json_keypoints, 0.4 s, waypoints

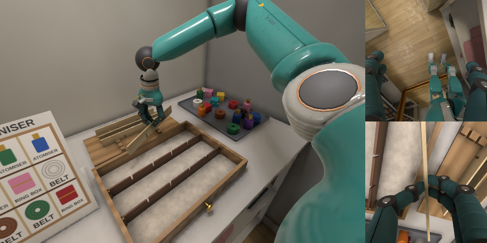R 312 -574 958, 6 -4 -100, 82 -56 7, 0, tips 0 -8 145, 12 8 146, -12 7 146. L 466 201 1055, 0 0 -100, 0 -100 0, 126, tips 0 75 145, 12 -74 147, -12 -74 147. Base. Camera 278 -55 1323, -12 -80 -58, -99 17 -2
{"right": {"points": [304.4, -569.1, 1078.0, 303.6, -568.5, 957.6, 320.1, -579.8, 959.1], "thumb": [0.0, -8.4, 144.6], "index": [11.5, 7.6, 145.8], "middle": [-11.5, 7.4, 146.1]}, "left": {"points": [466.0, 200.6, 1174.6, 466.0, 127.5, 1054.7, 465.8, 273.6, 1054.6], "thumb": [0.0, 75.2, 145.4], "index": [11.5, -74.1, 146.5], "middle": [-11.5, -74.1, 146.5]}, "base": [0.0, 0.0, 0.000]}

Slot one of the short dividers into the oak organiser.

{"right": {"points": [236.1, -531.7, 1082.2, 236.1, -531.7, 961.8, 256.3, -533.7, 963.5], "thumb": [0.0, 14.5, 131.6], "index": [11.5, -9.9, 136.7], "middle": [-11.5, -10.1, 136.8]}, "left": {"points": [465.9, 200.6, 1174.8, 466.0, 127.5, 1054.8, 465.8, 273.6, 1054.8]}}
